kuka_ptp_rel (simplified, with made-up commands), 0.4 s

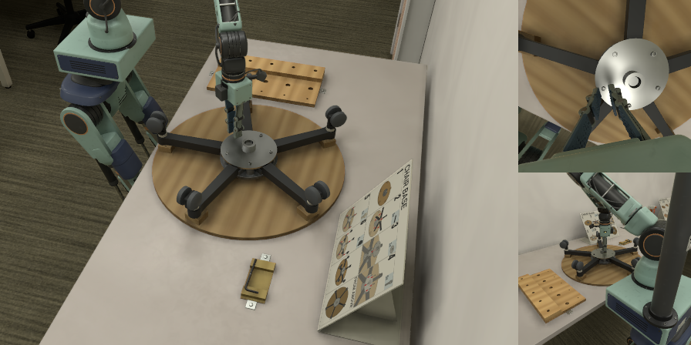R joints -20 54 -59 105 56 57 65, 481 -184 90, 0 0 -100, 77 -63 0, 20. Torso joints 387. Base. Camera 845 -1361 1116, -17 69 -70, 97 25 1

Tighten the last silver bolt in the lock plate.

PTP_REL {A1 -0.43, A2 -0.01, A3 0.05, A4 0.44, A5 0.21, A6 -0.51, A7 0.30}
